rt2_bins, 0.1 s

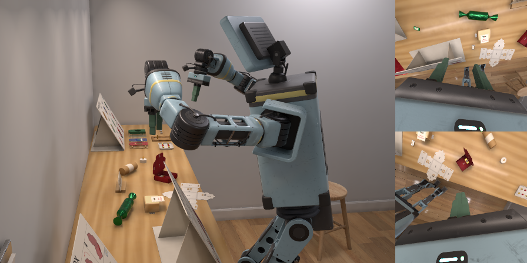R 447 -261 392, 14 21 -97, 84 -55 0, 0. L 432 288 388, 0 0 -100, 2 -100 0, 58. Base. Camera -75 1607 789, 25 -93 -28, -96 -27 3

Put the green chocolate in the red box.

0 128 128 128 128 128 128 255 128 128 128 128 128 128 120 130 138 125
